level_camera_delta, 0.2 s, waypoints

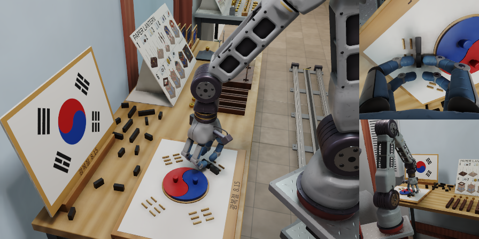R 69 634 717, 0 100 0, -73 0 -68, 15, tips 18 -16 130, 18 15 130, -18 13 130, -18 -14 130. Base. Camera 666, 0 57 82, 100 0 0

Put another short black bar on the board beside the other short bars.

R498493502500500500502t500500500i500502500m500503501r500498500 B500500500
